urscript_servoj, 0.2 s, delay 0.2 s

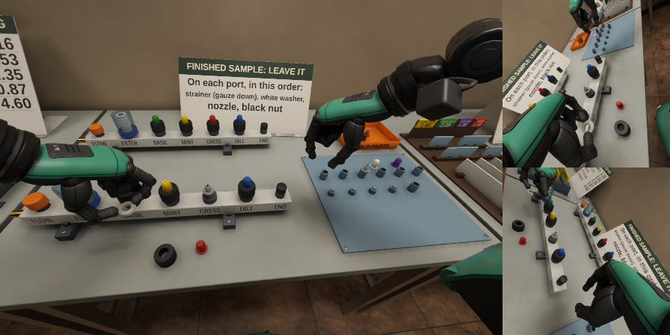R joints 69 104 -42 138 107 -61 4, 368 -259 172, 0 0 -100, 82 57 0, 13, tips 15 27 124, 15 66 126, 7 43 74, -10 40 66, -22 39 59. L joints 126 67 -108 132 106 -51 -1, 381 90 131, -4 -3 -100, -43 90 -1, 10, tips 17 -29 106, 18 -64 108, 6 -44 64, -10 -42 58, -22 -41 52. Torso joints 220. Base. Head -19 36. Camera 150 -28 408, 67 -26 -69, -32 -95 5
servoj([1.2069, 1.8196, -0.7310, 2.4097, 1.8688, -1.0561, 0.0629]) # right
rq_move(221) # right
set_thumb([0.015, 0.027, 0.124]) # right
set_index([0.015, 0.066, 0.126]) # right
set_middle([0.007, 0.043, 0.074]) # right
set_ring([-0.010, 0.040, 0.066]) # right
set_little([-0.022, 0.039, 0.059]) # right
servoj([2.1925, 1.1607, -1.8782, 2.2998, 1.8539, -0.8879, -0.0249]) # left
rq_move(229) # left
set_thumb([0.017, -0.029, 0.106]) # left
set_index([0.018, -0.064, 0.108]) # left
set_middle([0.006, -0.044, 0.064]) # left
set_ring([-0.010, -0.042, 0.058]) # left
set_little([-0.022, -0.041, 0.052]) # left
set_torso([0.220])
set_base([0.000, 0.000, 0.0000])
set_head([-0.3304, 0.6198])

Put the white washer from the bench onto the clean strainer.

servoj([1.2056, 1.8195, -0.7335, 2.4087, 1.8680, -1.0545, 0.0615]) # right
rq_move(220) # right
set_middle([0.007, 0.044, 0.074]) # right
set_little([-0.022, 0.040, 0.059]) # right
servoj([2.1719, 0.8820, -1.8814, 2.1619, 1.7900, -0.7810, 0.2058]) # left
rq_move(240) # left
set_thumb([0.017, -0.031, 0.105]) # left
set_index([0.019, -0.060, 0.106]) # left
set_middle([0.006, -0.045, 0.064]) # left
